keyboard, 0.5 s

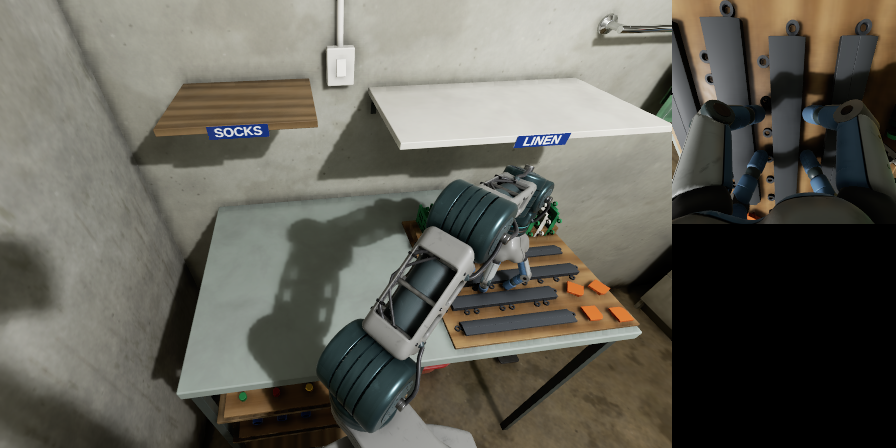R 397 648 512, 1 100 -5, 61 3 79, 71, tips 0 -45 158, 45 0 157, 0 45 157, -45 0 157. Base. Camera 1495, 0 67 74, 100 0 0

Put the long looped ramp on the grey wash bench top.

> x10 thumb 0 5 1 index -5 0 0 middle 0 -5 0 ring 5 0 0
